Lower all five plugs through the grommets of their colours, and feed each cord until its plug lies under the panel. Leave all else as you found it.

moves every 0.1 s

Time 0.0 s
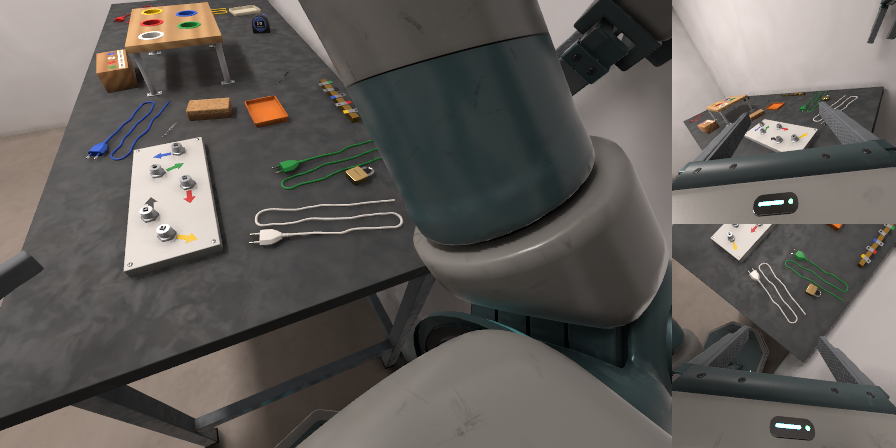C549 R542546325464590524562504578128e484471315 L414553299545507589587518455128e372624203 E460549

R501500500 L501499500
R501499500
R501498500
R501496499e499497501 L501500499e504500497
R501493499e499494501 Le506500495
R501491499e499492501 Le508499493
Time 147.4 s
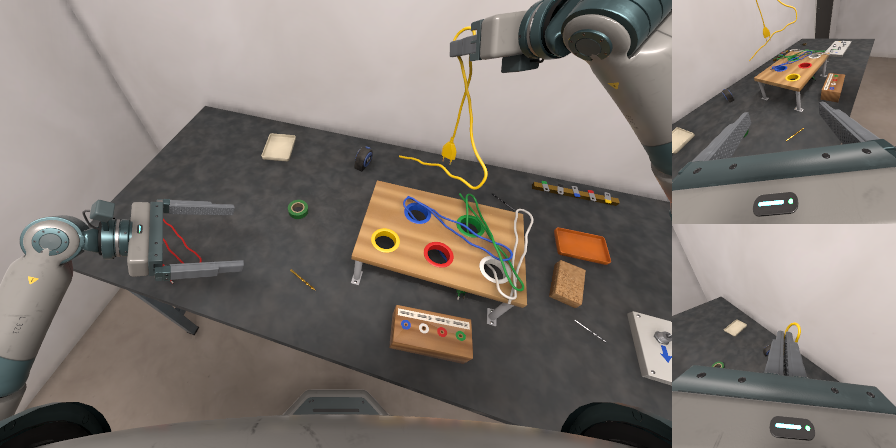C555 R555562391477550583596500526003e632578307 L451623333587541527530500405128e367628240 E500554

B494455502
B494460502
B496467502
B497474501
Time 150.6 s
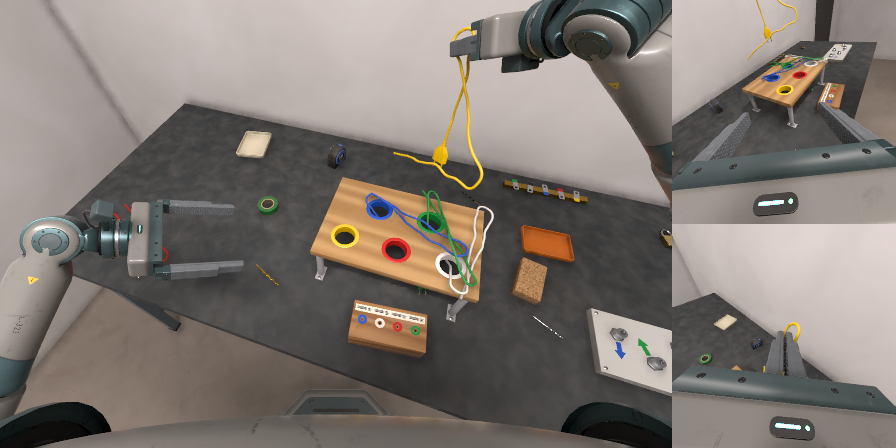C555 R555562391477550583597500526003e633578307 L452624333587541527530500405128e368628239 E500554

hold
hold
hold
hold
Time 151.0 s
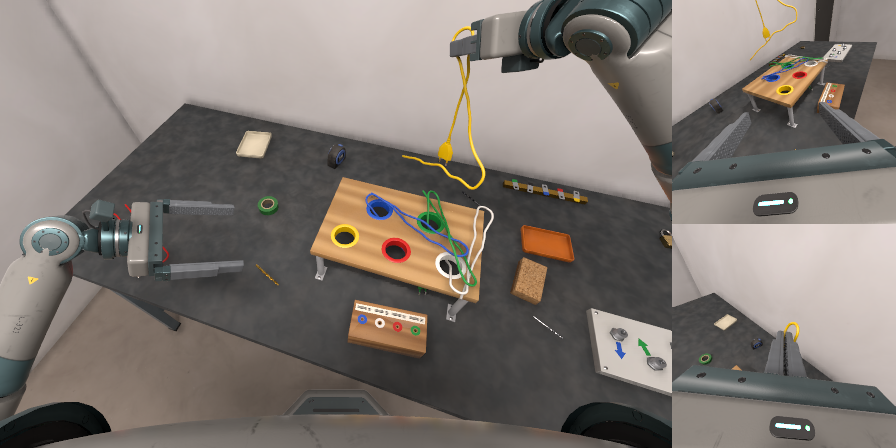C555 R555562391477550583596500526003e633578307 L452624333587541527530500405128e368628239 E500554

hold
hold
hold
hold
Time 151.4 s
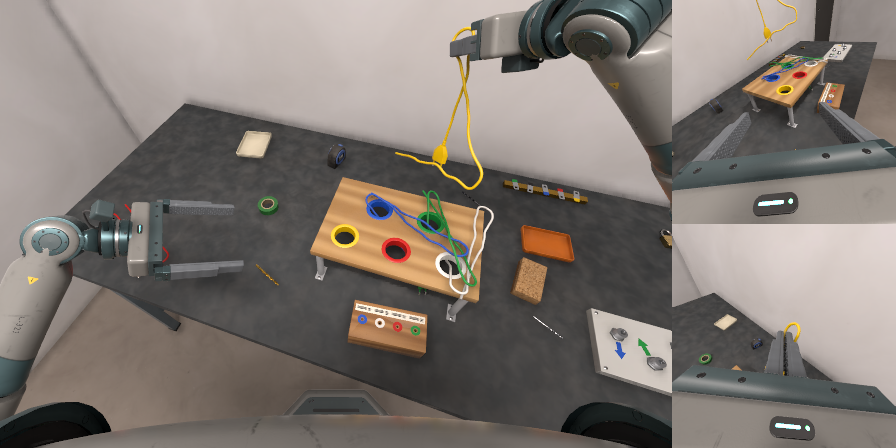C555 R555562391477550583597500526003e633578307 L452624333587541527530500405128e368628239 E500554

hold
hold
R500499498500499500500
R499499497500498500500
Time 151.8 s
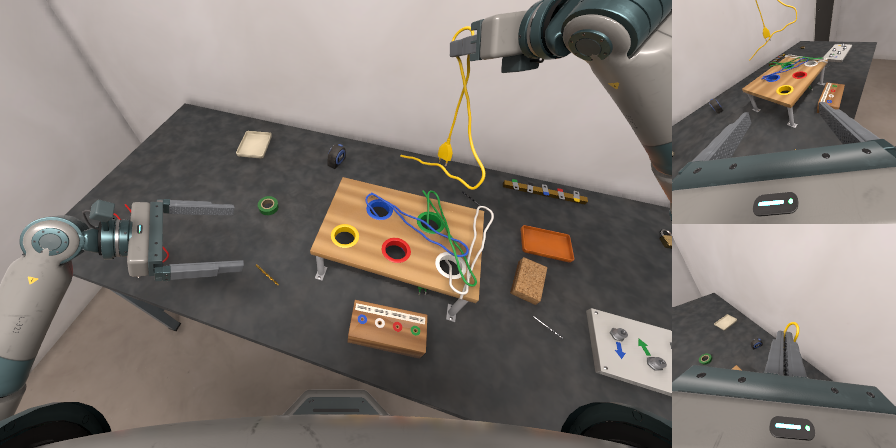C555 R555562391477550583596500526003e633578307 L452624333587541527530500405128e368628239 E500554

R497499496500496500500
R495499494500494500500
R492499493500492500500
R491499491500490500500
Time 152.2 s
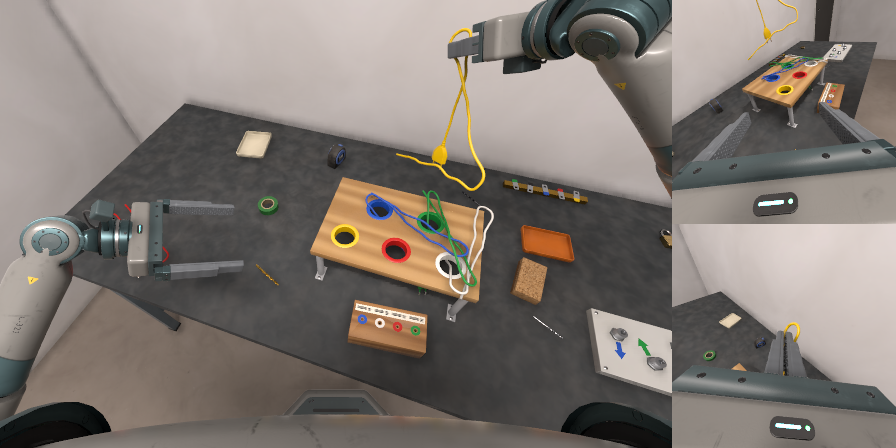C555 R553562390473550582595500532003e634578306 L452624333587541527530500405128e368628239 E500554

R489498489500487500500
R487498488500484500500
R484499486500482501500
R483499484500480501500
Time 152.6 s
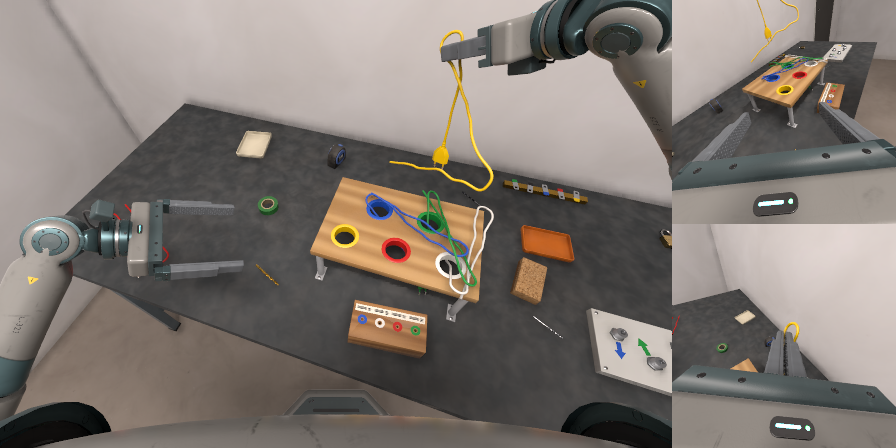C555 R549562387459551576588500547003e637578303 L452624333587541527530500405128e368628240 E500554

R481499482500478501500
R480498481500476500500
R479499481500476500500
R479498481500476500500
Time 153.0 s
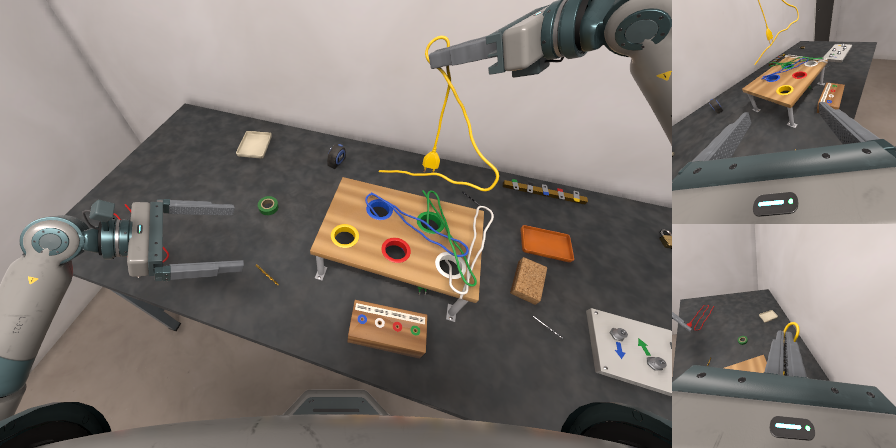C555 R542562381441550563573500569003e639578300 L452624333587541527530500405128e368628240 E500554

R479499481500476501500
R479498480500475501500
R479499480500475500500
R479499480500475500500
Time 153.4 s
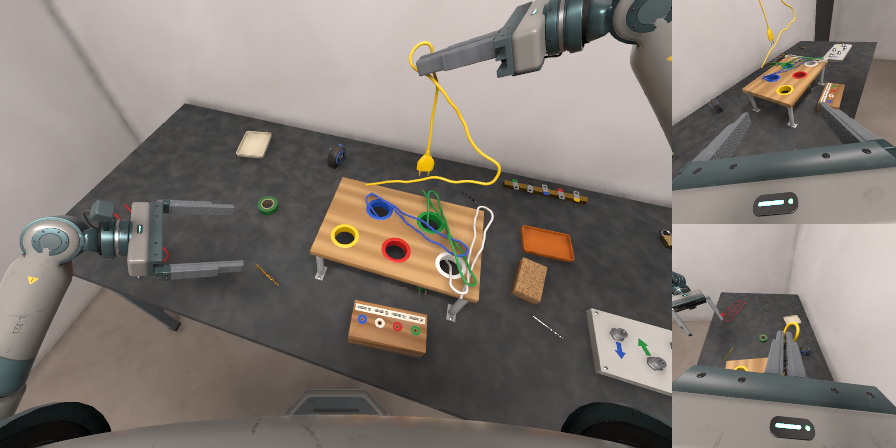C555 R535562375425550544551500586003e637579302 L452624333587541527530500405128e368628240 E500554

R478499480500475500500
R478499480500475500500
R479498480500476500500
R479499480500476500500
